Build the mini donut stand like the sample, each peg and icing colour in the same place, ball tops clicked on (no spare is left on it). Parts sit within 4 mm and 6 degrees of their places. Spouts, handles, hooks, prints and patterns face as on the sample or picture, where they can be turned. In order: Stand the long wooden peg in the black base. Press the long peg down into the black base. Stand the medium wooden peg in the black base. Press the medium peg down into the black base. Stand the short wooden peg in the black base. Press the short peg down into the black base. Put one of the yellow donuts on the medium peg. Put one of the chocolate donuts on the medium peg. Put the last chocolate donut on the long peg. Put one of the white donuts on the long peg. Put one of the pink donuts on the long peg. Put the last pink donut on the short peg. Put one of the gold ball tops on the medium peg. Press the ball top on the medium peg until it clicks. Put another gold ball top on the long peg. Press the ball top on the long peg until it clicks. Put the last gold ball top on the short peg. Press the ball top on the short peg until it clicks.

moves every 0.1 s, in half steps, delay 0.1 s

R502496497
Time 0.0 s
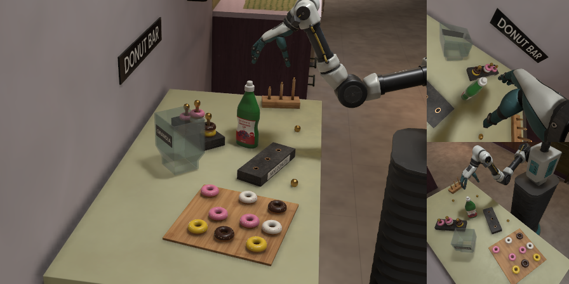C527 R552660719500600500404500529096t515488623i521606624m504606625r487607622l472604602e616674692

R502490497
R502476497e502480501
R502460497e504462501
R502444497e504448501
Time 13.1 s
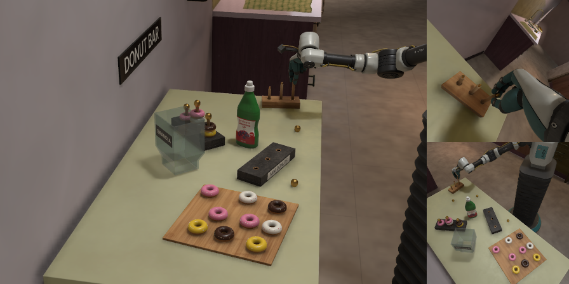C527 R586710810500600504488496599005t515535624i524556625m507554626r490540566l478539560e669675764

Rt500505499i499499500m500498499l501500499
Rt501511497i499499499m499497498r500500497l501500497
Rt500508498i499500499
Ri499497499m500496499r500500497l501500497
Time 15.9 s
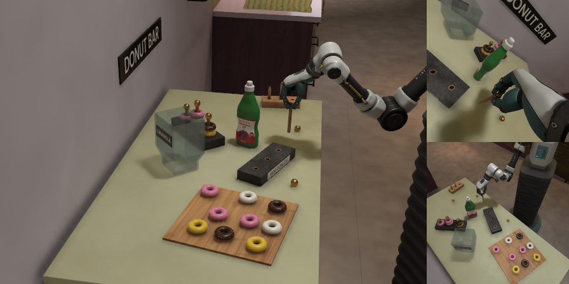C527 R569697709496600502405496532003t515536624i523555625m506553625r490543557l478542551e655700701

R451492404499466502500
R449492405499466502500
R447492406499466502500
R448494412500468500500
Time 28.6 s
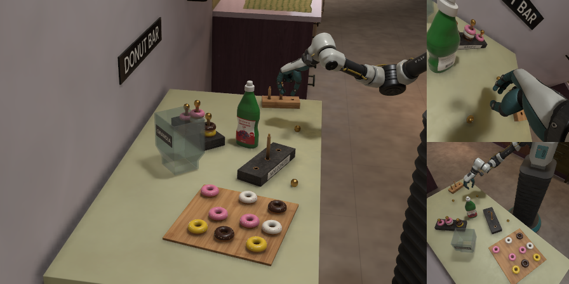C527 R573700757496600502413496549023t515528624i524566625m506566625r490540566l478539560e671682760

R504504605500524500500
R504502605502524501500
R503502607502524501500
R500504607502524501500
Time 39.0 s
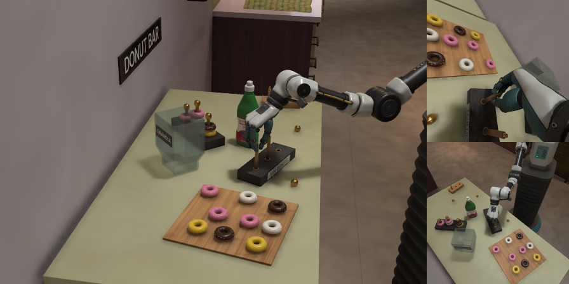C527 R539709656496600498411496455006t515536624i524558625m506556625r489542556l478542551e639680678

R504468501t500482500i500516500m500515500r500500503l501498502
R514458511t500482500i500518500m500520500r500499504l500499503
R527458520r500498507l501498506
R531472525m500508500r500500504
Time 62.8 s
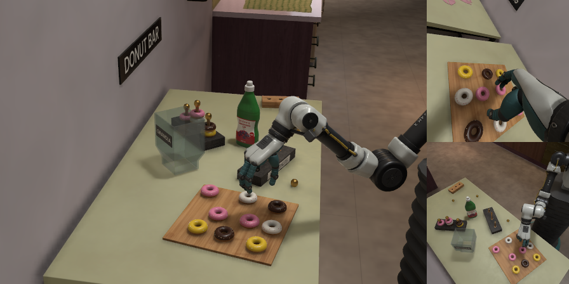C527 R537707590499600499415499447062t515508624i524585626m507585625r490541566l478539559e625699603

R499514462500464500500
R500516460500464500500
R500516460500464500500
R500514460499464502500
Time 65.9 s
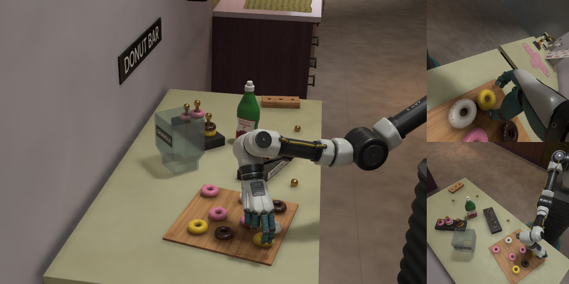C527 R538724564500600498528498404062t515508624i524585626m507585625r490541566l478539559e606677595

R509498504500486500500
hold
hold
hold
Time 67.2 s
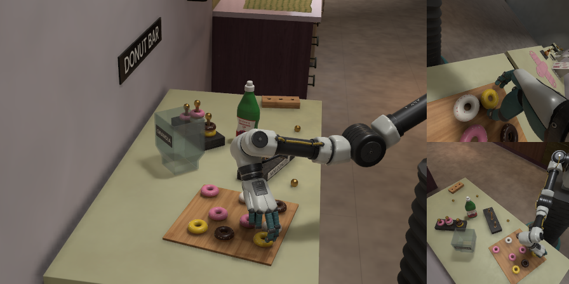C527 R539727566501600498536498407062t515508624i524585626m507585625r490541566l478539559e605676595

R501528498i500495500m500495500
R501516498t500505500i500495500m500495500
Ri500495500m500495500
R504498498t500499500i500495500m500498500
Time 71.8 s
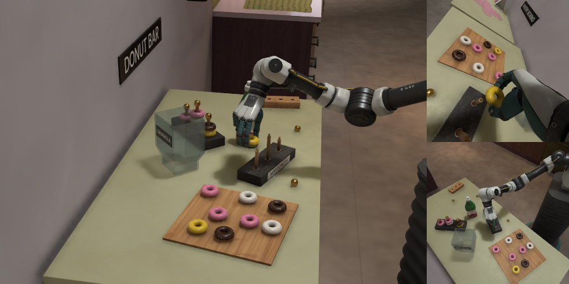C527 R533703656499600499446498416046t514515624i524577626m507577626r491541563l479539557e620675660

R532520501t501502501m499498499
R532524501
R521526498498500499500t501504500i500498499
R508526499
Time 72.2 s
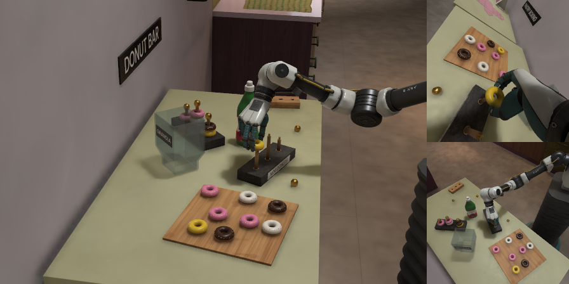C527 R539708657499600499446498416046t515515625i524577626m506576625r491541563l479539557e626678664

R501530496
R501536498
R501542498
R503548500
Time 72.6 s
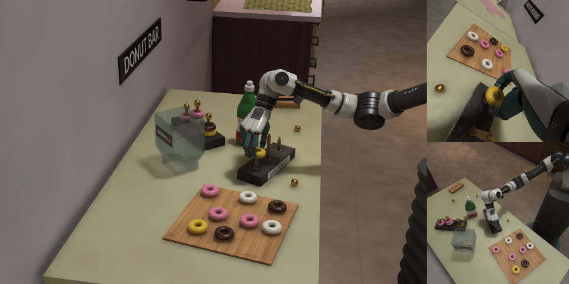C527 R539716657499600498446498416045t515516624i524576625m506576625r491541563l479539557e627681662

R504542498
R503532500t500502500
R501514498t500501500i500499500m500499500
Rt500499500i500501500m500501500
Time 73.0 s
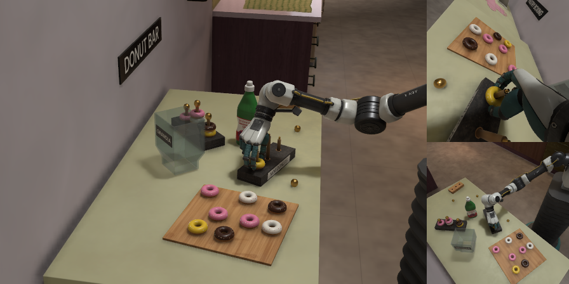C527 R539725657499600498446498416045t515516624i524576625m506576625r491541563l479539557e627683660

Rt500497500i500504500m500504500
Rt500495500i500506500m500506500
Rt500493500i500507500m500508500r500500502l500500501
Rt500495500i500505500l500500502
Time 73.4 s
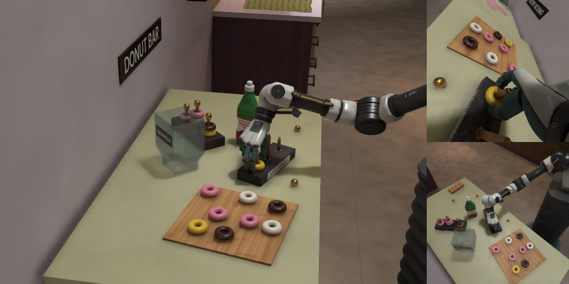C527 R539725657499600498446498416054t515512624i524581625m506581625r491541563l479539557e627683660

Ri500503500
Rr500500502l500500502
hold
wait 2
R504480498
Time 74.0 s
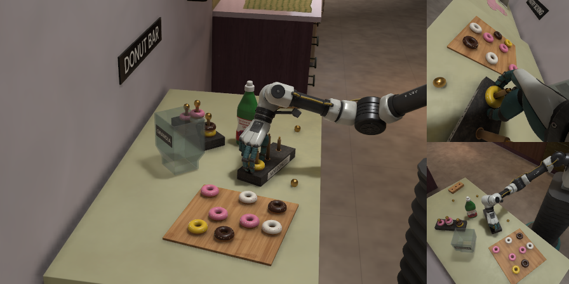C527 R539725657499600498446498416062t515508624i524585625m506585625r491540566l479539559e627683660

R504460498
R502432497
R502410494
R497406478
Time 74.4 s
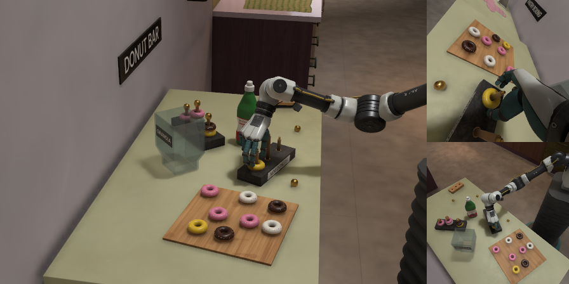C527 R539715656499600498446498416062t515508624i524585625m506585625r491540566l479539559e626680663

R490418453500502500500
R480460423500504500500
R474500401500506500500
R472522390500506500500
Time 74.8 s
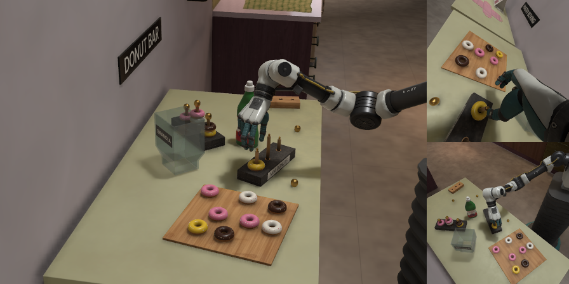C527 R536703645499600498444498417062t515508624i524585625m506585625r491540566l479539559e621682655

R471524391500508500500
R471524391500508500500
R472522393502506501500
R474522394502506501500
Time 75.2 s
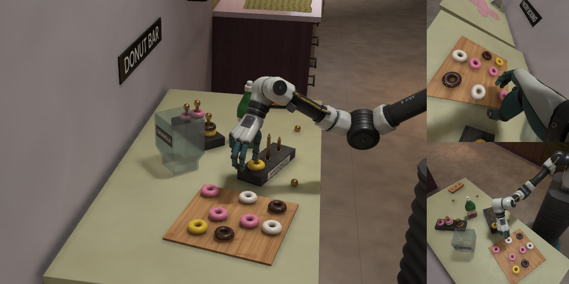C527 R528709622499600498440498420062t515508624i524585625m506585625r491540566l479539559e615687634

R471522391500506500500
R472524390500506500500
R472524390500506503500
R472524393500506503500
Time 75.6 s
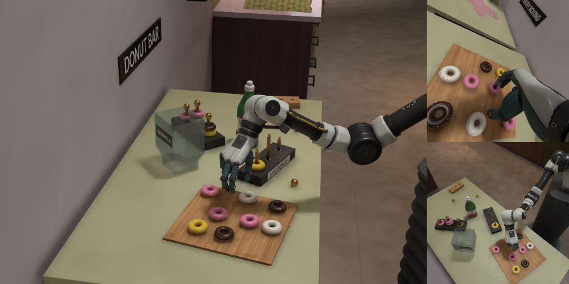C527 R522715599500600499436499423062t515508624i524585625m506585625r491540566l479539559e611687614

R471522394500506500500
R473520398500506500500
R478520409500506503500
R486522438500504503500
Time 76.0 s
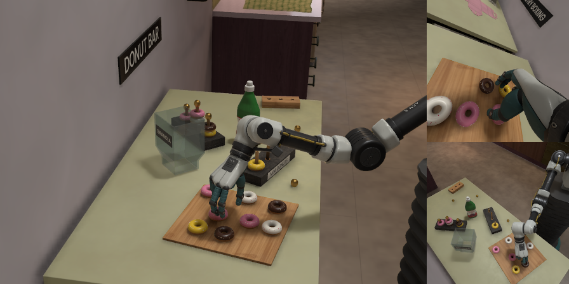C527 R515720578500600499433499426062t515508624i524585625m506585625r491540566l479539559e608681599

R494524468
R498516489
hold
hold
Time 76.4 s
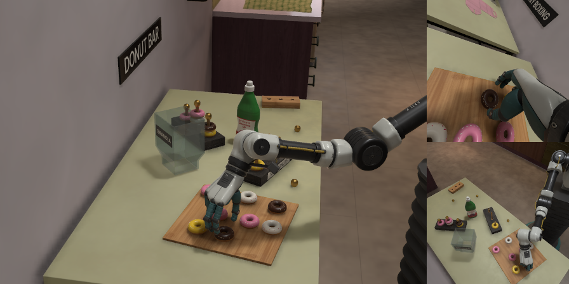C527 R513725572499600499432499426062t515508624i524585625m506585625r491540566l479539559e607679596

hold
hold
hold
hold
R503510500
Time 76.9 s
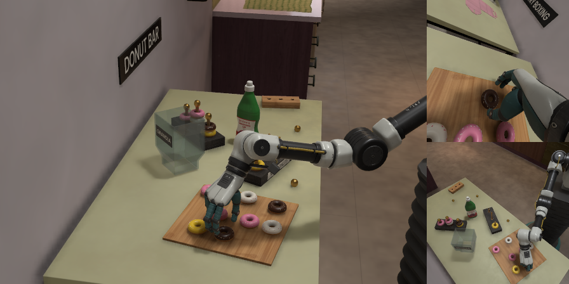C527 R513725571499600499432498426062t515508624i524585625m506585625r491540566l479539559e607679596

R503524500t500506500i500494500m500495500
R504532498
R502528497m500495500
R502516497t500504500i500495500m501495500
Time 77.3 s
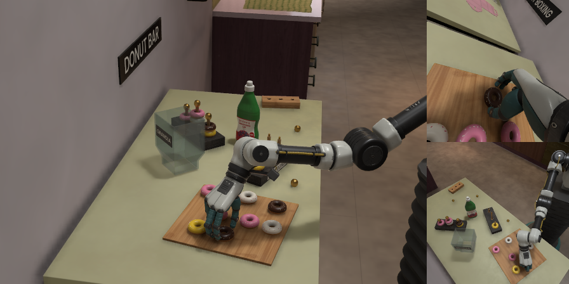C527 R513731571499600499432499426052t515513624i524580625m506581625r491540566l479539559e607679597

R501502498t500504500i500495500m501495500
Rt500499500i500500501m500498500
Rt501503500i500501500r499500499l500500499
Rr499500498l500500498
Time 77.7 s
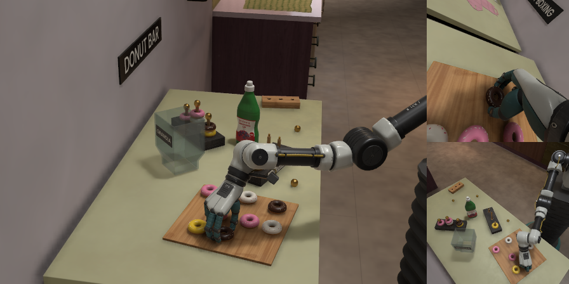C527 R513732571499600499432498426051t515513624i524578626m506578625r490540566l479539559e607679597

Rt501505500i500498500
R503494500t500503500r500500498
R504482501500502500500m500498500l501500499
R507466508500504500500
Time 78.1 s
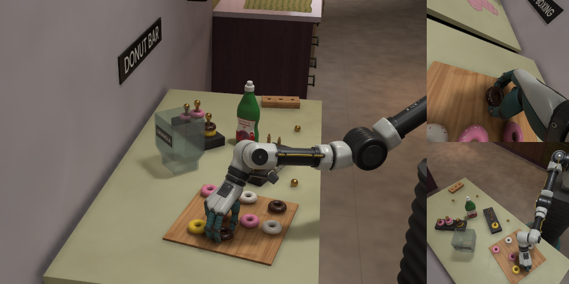C527 R513731572499600499432499427049t515514625i524578626m506579626r490540563l479539557e607679597

R513452532500508500500
R521446563500514500500
R529452586500520500500
R532458598500524500500
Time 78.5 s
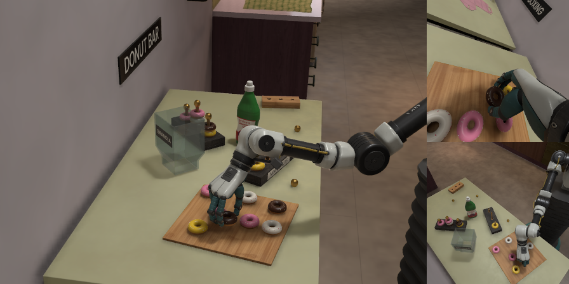C527 R517721583498600499425498434049t515514625i524578626m506578626r490540563l479539557e612687603

R532464601500524500500
R531464603501524498500t499504499m500498499
R533466604501524498500
R532466601500524500500
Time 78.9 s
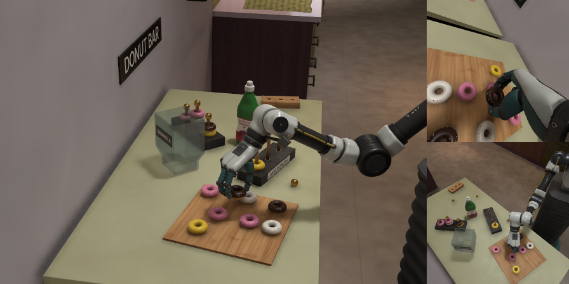C527 R523714606498600499414498448048t515515624i524578626m506578625r490540563l479539557e618694617

R532464601500524500500
R532464601500524500500
R533464604501524498500
R532464601501524498500
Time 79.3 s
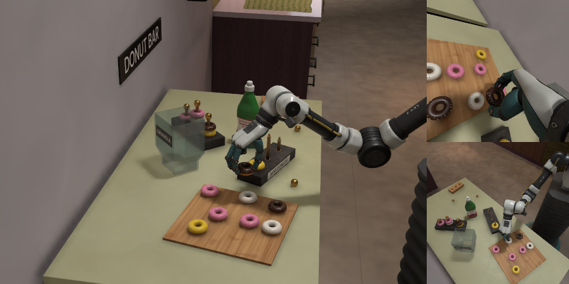C527 R530708627498600500407498464047t514515624i524578626m506578625r490540563l479539557e624695636

R532464601500526500500
R532466601500524500500
R531476595500522500500
R527490585500520500500
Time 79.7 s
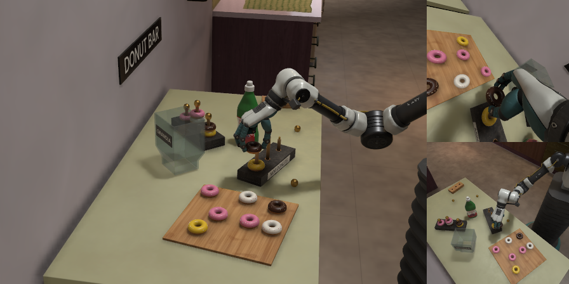C527 R537702649498600500402498481047t514515624i524577626m506578625r490540563l479539557e633689659

R516510552500514500500
R507522520
R503520502t501502500i500498499
hold
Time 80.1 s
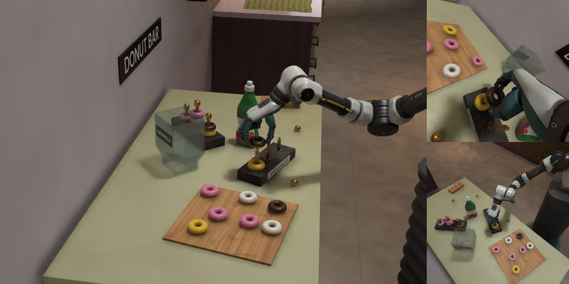C527 R539705656498600500401498488047t514515624i524577626m506578625r490540563l479539557e638687665

hold
hold
R505508496
R506518495
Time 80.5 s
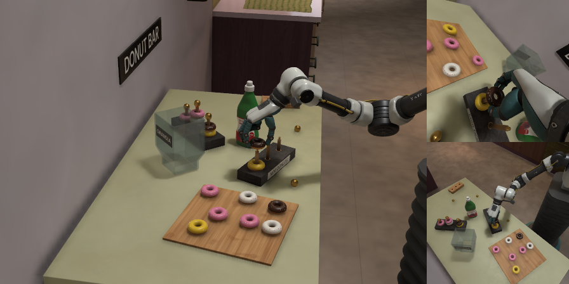C527 R539706656498600500401498487047t515515624i524577625m506577625r490540563l479539557e639687665

R504524495
R501526498
R501534498
R501538498
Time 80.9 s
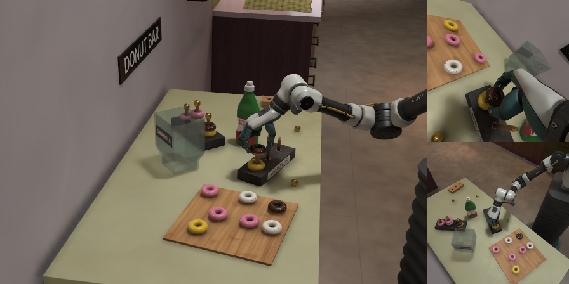C527 R540713656498600500401498487047t515515624i524577625m506577625r490540563l479539557e640690664

R501536498
R501528498t500502500i500499500m500499500
R501516498t500501500i500499500
Rt500499500i500501500m500501500
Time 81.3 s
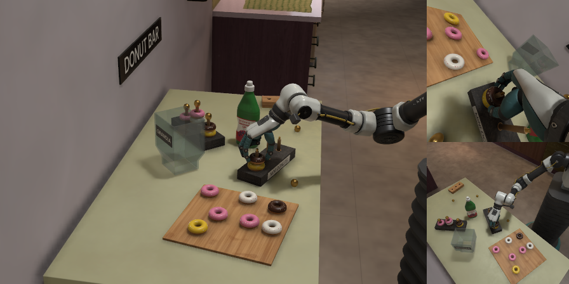C527 R540719656498600500401498487047t515515624i524577625m506577625r490540563l479539557e642692662

Rt500497500i500504500m500504500
Rt500495500i500506500m500506500
Rt500494500i500507500m500506500r500500501l500500501
Rm500504500r500500502l500500502
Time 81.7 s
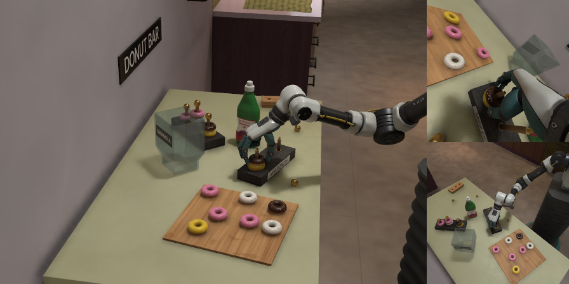C527 R540719656498600500401498487057t515510624i524582625m506583625r490540563l479539557e642692662

hold
Rm500501500r500500502
Rl500500501
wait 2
R502484497
R502466497i500501500
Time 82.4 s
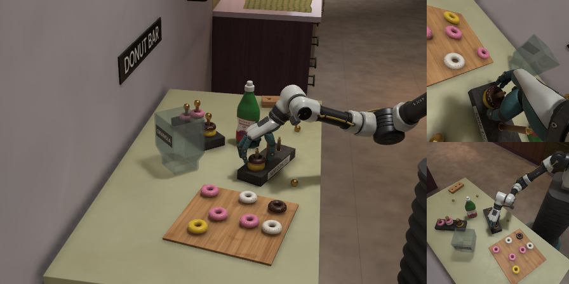C527 R540719656498600500401498487062t515508624i524585625m506585625r490540566l478539559e641692662

R502440497
R504428491
R511454458
R520490423
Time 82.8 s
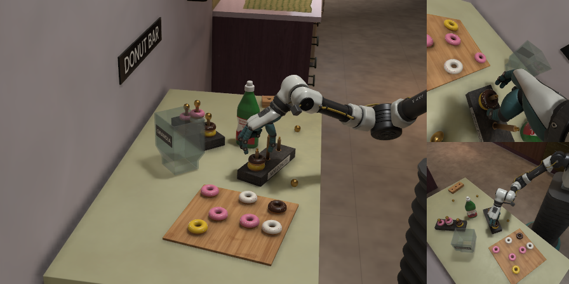C527 R540708655498600500401498487062t515508624i524585625m506585625r490540566l478539559e639690663

R526516405
R526526400
R527528403
R527528403
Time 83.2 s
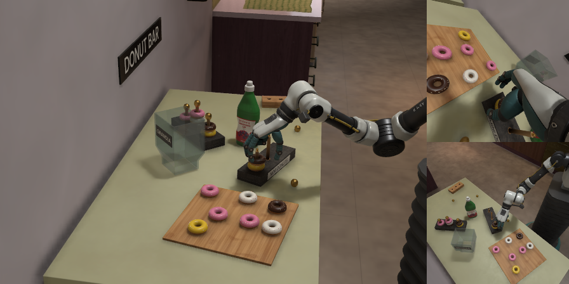C527 R545712635498600500401498487062t515508624i524585625m506585625r490540566l478539559e640702644

R527528403
R526528405
R524528411
R522526419
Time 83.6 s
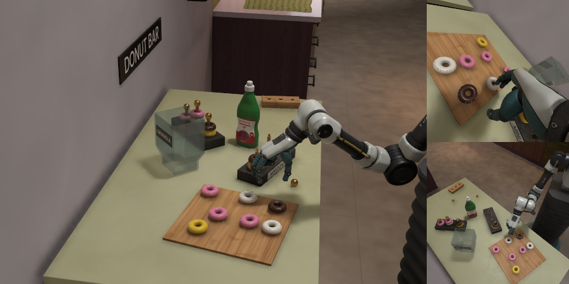C527 R550718615498600500401498487062t515508624i524585625m506585625r490540566l478539559e644710618

R516526447
R508524476
R503516492
hold
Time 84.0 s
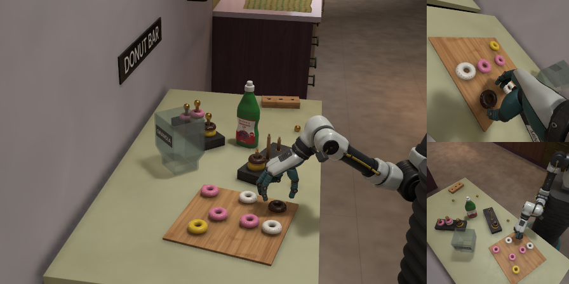C527 R552724606498600500401498487062t515508624i524585625m506585625r490540566l478539559e647711609

hold
hold
hold
hold
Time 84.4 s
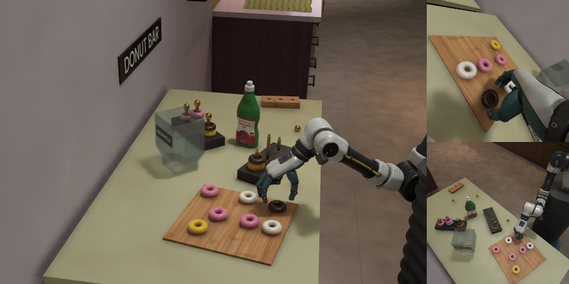C527 R552724606498600500401498487062t515508624i524585625m506585625r490540566l478539559e647711609

hold
R500496500
hold
hold
hold
